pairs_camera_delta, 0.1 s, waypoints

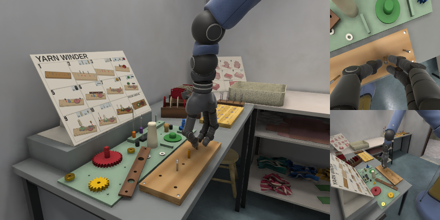R 116 102 742, 1 91 41, 81 -25 53, 11, tips 0 -18 176, 15 17 178, -15 14 177. Base. Camera 373, 0 -96 -29

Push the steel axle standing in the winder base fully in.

position x=+0 y=-29 z=-9 rotation rx=-3.1 ry=-0.5 rz=+1.7 grip=+1 thumb thumb_x=+0 thumb_y=-1 thumb_z=+0 index index_x=+0 index_y=+1 index_z=+0 middle middle_x=+0 middle_y=+1 middle_z=+0 | base forward=+0 left=+0 turn_left=+0.0
